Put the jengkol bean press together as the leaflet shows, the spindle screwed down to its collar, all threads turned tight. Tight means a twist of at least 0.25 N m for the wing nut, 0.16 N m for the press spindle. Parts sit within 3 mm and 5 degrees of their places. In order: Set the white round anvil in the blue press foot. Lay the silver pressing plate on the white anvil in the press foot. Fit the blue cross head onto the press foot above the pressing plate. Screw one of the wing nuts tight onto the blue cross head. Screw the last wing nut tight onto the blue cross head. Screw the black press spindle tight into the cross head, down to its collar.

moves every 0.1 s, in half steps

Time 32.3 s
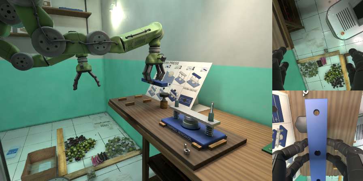C513 R526533449500600501412500452029t519477646i518523646m482523646r482477646e459487413 L422547483513599491403511480126t518574647i518426647m482426647r482574647e346506458

R538476399
R537476401
R537476401
R537476401
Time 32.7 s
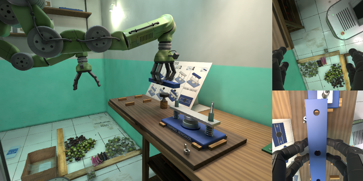C513 R535529427500600501412500452029t519477646i518523646m482523646r482477646e462484403 L422547483513599491403511480126t518574647i518426647m482426647r482574647e346507458

R537474401
R537476401
R537474401
R537476401
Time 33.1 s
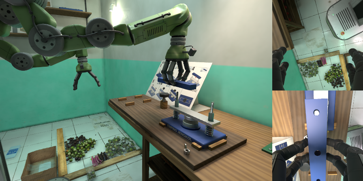C513 R543526406500600501412500452029t519477646i518523646m482523646r482477646e468480395 L422547483513599491403511480126t518574647i518426647m482426647r482574647e346507458

R537476401
R535478405
R531492414
R525510429
